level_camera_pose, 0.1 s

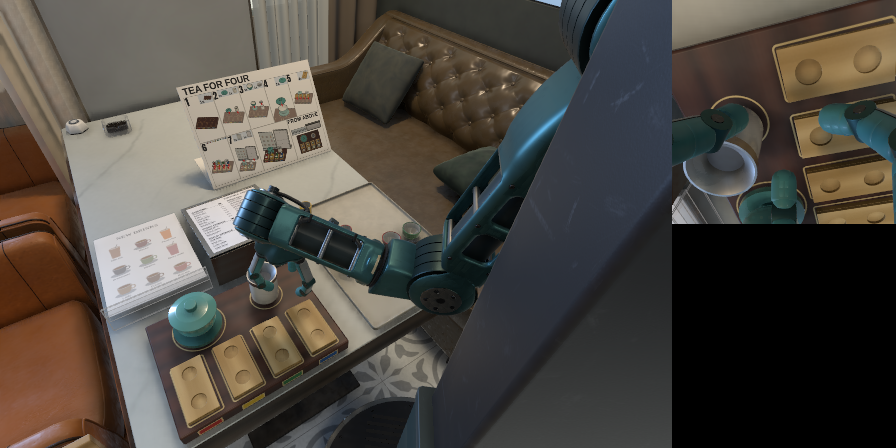R -86 593 462, 0 100 0, -19 -1 -98, 53, tips 0 -35 152, 30 17 152, -30 17 152. Base. Camera 726, 1 69 72, 100 -2 0
R479648366500600500481499402053t500500500i500500500m500500500 B500500500

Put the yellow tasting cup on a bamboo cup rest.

R488649376500600500475499403056t500499500i501501500m499500500
